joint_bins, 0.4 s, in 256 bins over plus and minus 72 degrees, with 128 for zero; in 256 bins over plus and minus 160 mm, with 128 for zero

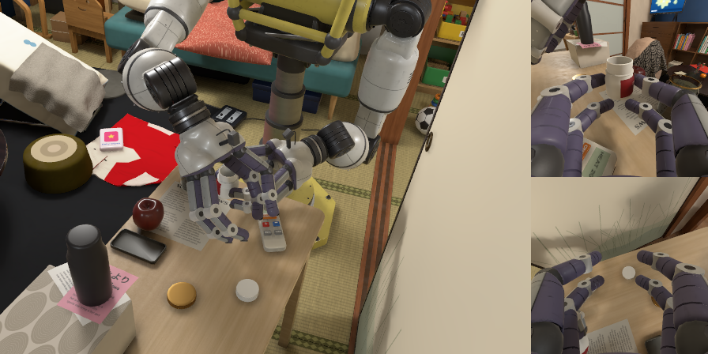R joints 69 -6 -43 63 -117 78 -113, 860 258 190, 16 68 -72, 97 -26 -3, 71, tips 29 -48 235, 29 48 235, -29 49 234, -29 -48 235. L joints -3 -3 -4 132 33 -57 61, 699 132 96, 83 -53 -17, -54 -84 -1, 51, tips 29 38 234, 29 -38 235, -29 -24 231, -29 25 232. Torso joints 432. Camera 1573 559 986, -71 -27 -65, -43 90 9

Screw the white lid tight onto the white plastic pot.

128 122 128 103 137 117 100 90 128 128 128 128 128 128 128 128 128 128 128 128 128 128 128 128 128 128 128 45 128 126 128 128 131 127 128 131 127 128 125 127 128
